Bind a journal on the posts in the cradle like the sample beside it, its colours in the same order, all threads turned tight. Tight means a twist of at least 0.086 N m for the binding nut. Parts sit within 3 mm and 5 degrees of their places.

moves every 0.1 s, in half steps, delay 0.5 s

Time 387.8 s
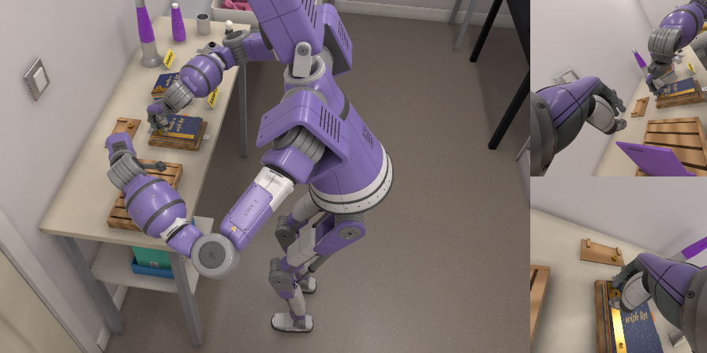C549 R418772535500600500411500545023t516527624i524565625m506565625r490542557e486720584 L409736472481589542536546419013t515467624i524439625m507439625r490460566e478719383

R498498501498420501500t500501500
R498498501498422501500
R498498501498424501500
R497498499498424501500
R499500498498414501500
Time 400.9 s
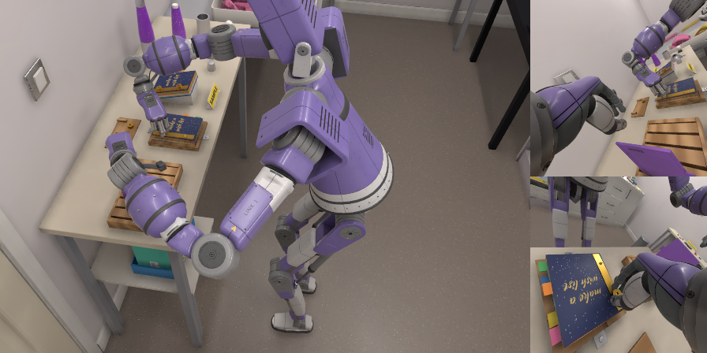C549 R418772535500600500551500414011t515534624i524559625m506561625r490540563e471711570 L410736472481589542536546419013t515467624i524439625m507439625r490460566e478719383

R498500501499600503500m499487494
R496500501499590503500t511521493m499486494r500501498
R496500501498568501500
R494498502498538501500t513521492r500501499
hold
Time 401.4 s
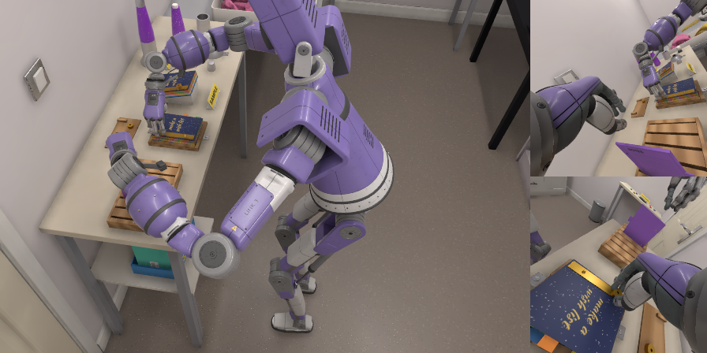C549 R419772534501600501463501407009t509535623i525557625m506562626r490541558e487712589 L410736472481589542536546419013t515467624i524439625m507439625r490460566e478719383

R494500502501504502500t515521492m500486493r500502499
hold
hold
Rt514522491i497491496
R495498504502498499500t508513496i498495498m500492497
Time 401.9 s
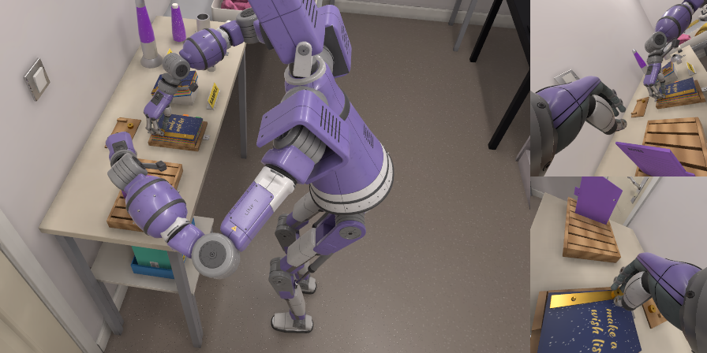C549 R419772534500600499431499428009t509535623i525556625m505562626r490542556e493711595 L410736472482589542536546419013t515467624i524439625m507439625r490460566e478719383

R495498504502496499500t501501500i500499500m500499500
R497500503503494501500t500499500i500501500m500501500
R497500503t500499500i500501500m500501500
R497492503t501499500i500502500m500502500
R497474503t501498500i500502500m500503500
R491466505t502492500i500509499m500507499r500498503
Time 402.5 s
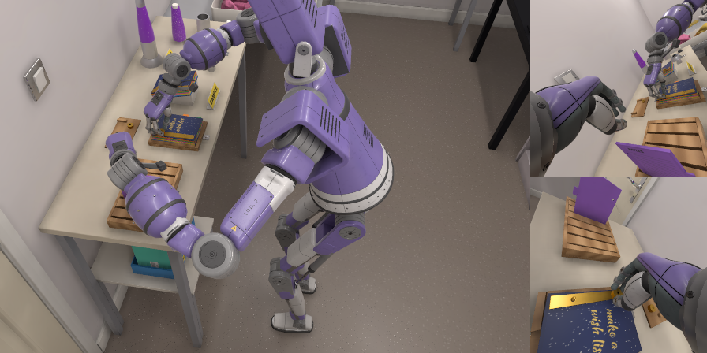C549 R419772534500600499431499427010t510534624i525557625m506562626r490544556e493711595 L410736472481589542536546419013t515467624i524439625m507439625r490460566e478719383

R482480510t503493500i499509500m500505499r500497506
R460494520499498498500t504495500r500497507
R435496533499496498500r500499506
R421498540500494500500i499501500m501500500r500500504
R419504541r500500503
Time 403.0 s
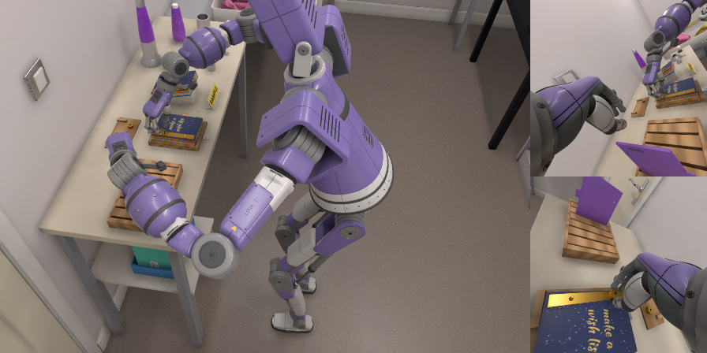C549 R418769534499600500433499426017t510531624i525560625m506565626r490544556e493709595 L409736472482589542536546419013t515467624i524439625m507439625r490460566e478719383

R428514537501496502500
R441520531
R450528528503498501500
R455530524502498499500
R462526519500498500500
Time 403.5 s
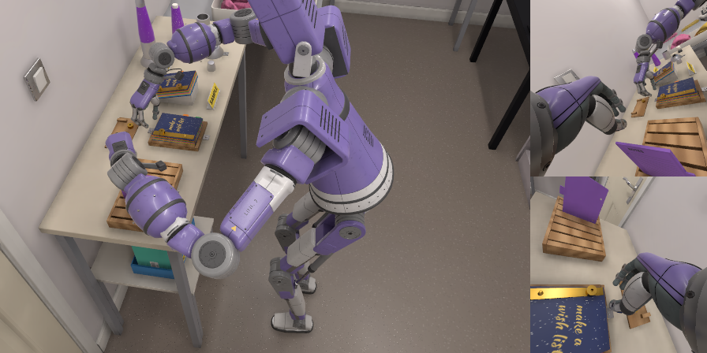C549 R404767542500600499435500424030t514525624i524569625m506570625r490540565e484710587 L409736472482589542536546419013t515467624i524439625m507439625r490460566e478719383

R474518515
R484510510503500501500
hold
R497502503
hold
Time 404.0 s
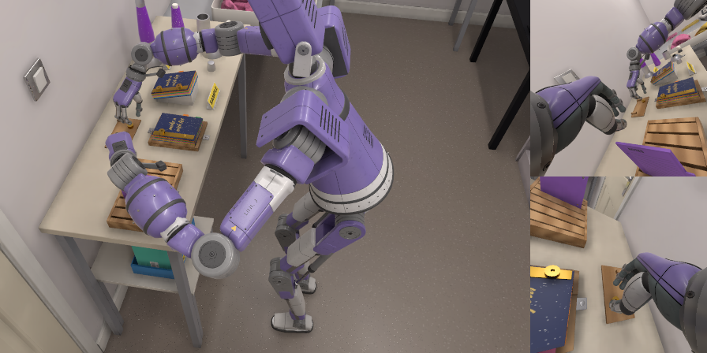C549 R389773549500600499437500422030t514525624i524569625m507570625r490540566e473712572 L410736472481589542536546419013t515467624i524439625m507439625r490460566e478719383

R500500500
hold
hold
R499508498
R501516497
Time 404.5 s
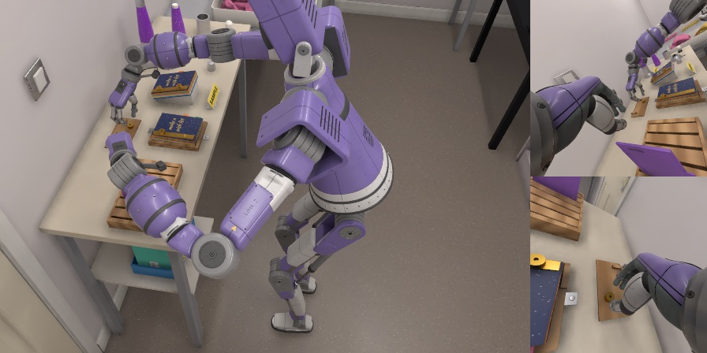C549 R387775551500600500438500422030t514525624i524569625m507570625r490540566e471712568 L410736472481589542536546419013t515467624i524439625m507439625r490460566e478719383

R501524496500498500500
R499528498t501502500i500498500m500498500
R501524496t501504500i500496500m500496500
R502518499m500496500
R500508500t500503500i500496500m500496500
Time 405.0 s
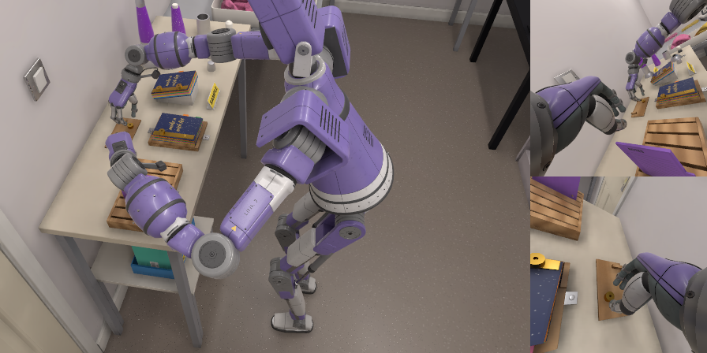C549 R386776550500600500437500422030t514525624i524569625m507570625r490540566e471713567 L410736472482589542536546419013t515467624i524439625m507439625r490460566e478719383

Rt500503500i500496500m500496500
Ri500496500m500496500
Rt500503500i500496500m500495500
Ri500496500m500495500
Rt500498500i500496500m499500500
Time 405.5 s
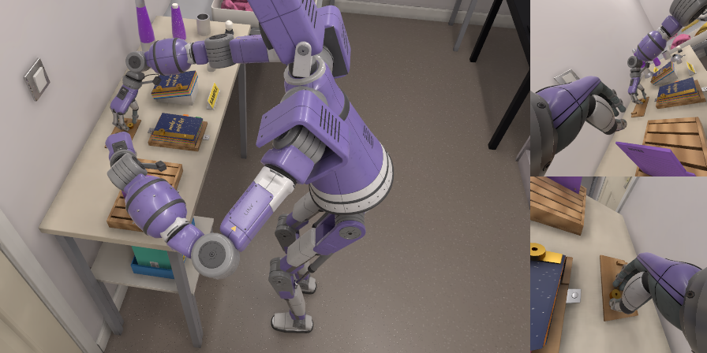C549 R387782550500600500438500421022t515528624i524565625m507566625r490540566e469715563 L409736472482589542536546419013t515467624i524439625m507439625r490460566e478719383

Rt500502500i500499500m500499500
Rt501509498i499498499m500497498r500500498
Rt501512497i499498499m500495498r500500497
Rt501508498m500496498r500500497
R500494500t500508497i499496498m500495498r500500497
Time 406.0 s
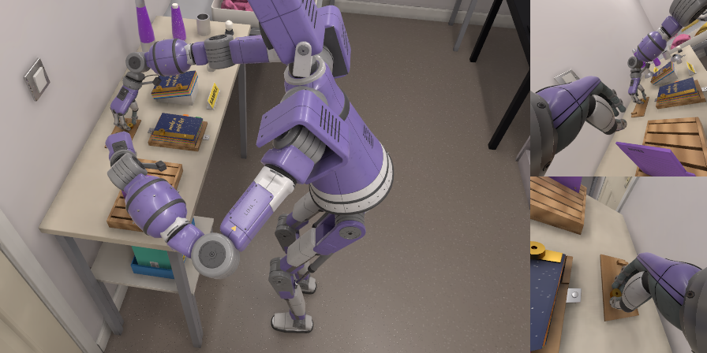C549 R387782550500600500438500421015t515530624i524560625m507560626r490540566e469714563 L409736472481589542536546419013t515467624i524439625m507439625r490460566e478719383

R504482499500498500500t500508498r500500497
R513464495500492500500r500500497
R528450490500482500500r500501497e522482558
R551448482500466500500
R573456473497452499500t501510497m499495498r500501497
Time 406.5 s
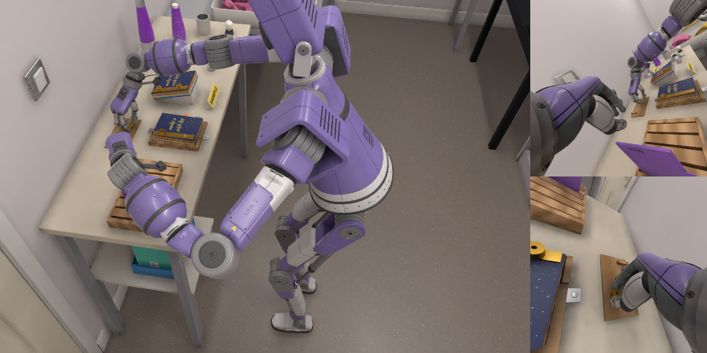C549 R387782550500600500438500421013t516532624i523560625m507560625r490540563e469714563 L409736472482589542536546419013t515467624i524439625m507439625r490460566e478719383

R590468465497438499500t501511497i500495499m499494498
R597478462499432498500t501513496m499494497r500501498
R601484461500430500500
R599488462499434498500i498493498m500493497r500501499e522498526
R588494468499442498500e515498518
